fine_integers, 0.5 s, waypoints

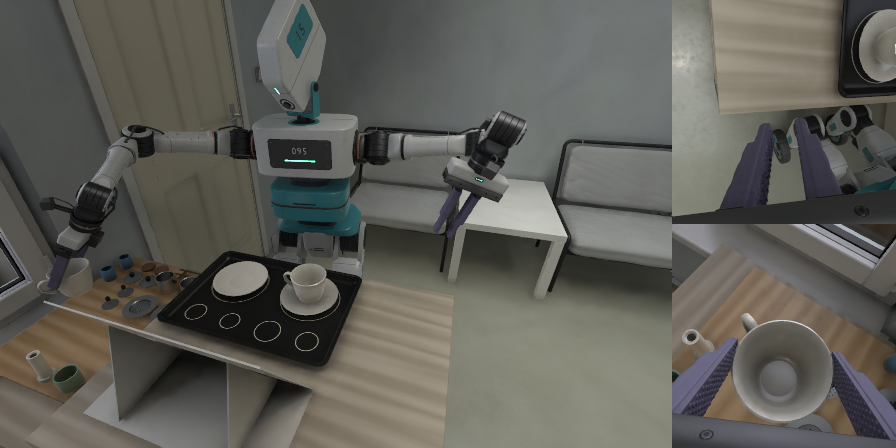R 557 -554 887, 16 -57 -81, -96 -28 0, 95. L 401 427 1004, 0 -34 -94, 0 -94 34, 24. Base. Camera 1139 301 1438, -85 -16 -50, -17 98 -3
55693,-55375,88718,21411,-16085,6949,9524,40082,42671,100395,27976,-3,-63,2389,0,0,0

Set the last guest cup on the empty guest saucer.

51471,-36162,90701,16075,-20414,5122,8537,40037,42669,100413,27966,-4,-52,2389,-8,0,2
